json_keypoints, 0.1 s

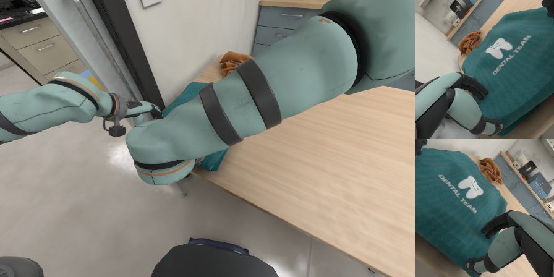R 422 69 78, 3 -1 -100, 93 -38 3, 49, tips 12 9 104, 18 70 105, 3 70 105. L 494 248 77, 3 -2 -100, -92 38 -3, 49, tips 13 -9 104, 17 -70 105, 3 -70 105. Base. Head 9 36. Camera 237 16 405, 57 13 -81, 16 -99 -5
{"right": {"points": [418.7, 70.1, 198.2, 390.0, 82.0, 77.3, 453.6, 56.0, 79.2], "thumb": [12.3, 8.5, 104.4], "index": [17.6, 70.0, 105.3], "middle": [3.2, 69.8, 105.4]}, "left": {"points": [491.4, 250.7, 197.3, 462.6, 261.5, 76.3, 526.3, 235.4, 78.4], "thumb": [13.0, -8.6, 104.1], "index": [17.4, -70.0, 104.8], "middle": [3.3, -70.2, 104.8]}, "base": [0.0, 0.0, 0.000], "head": [0.165, 0.636]}

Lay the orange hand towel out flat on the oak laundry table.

{"right": {"points": [413.3, 71.4, 199.7, 377.6, 86.1, 81.0, 441.3, 60.7, 78.5], "thumb": [12.2, 8.3, 104.5], "index": [17.7, 70.3, 105.6], "middle": [3.5, 70.2, 105.1]}, "left": {"points": [486.1, 252.0, 199.5, 450.4, 265.5, 80.7, 513.9, 240.1, 78.4], "thumb": [13.1, -9.0, 104.1], "index": [17.4, -69.9, 104.8], "middle": [3.3, -70.1, 104.9]}, "base": [-0.1, 0.0, 0.001]}
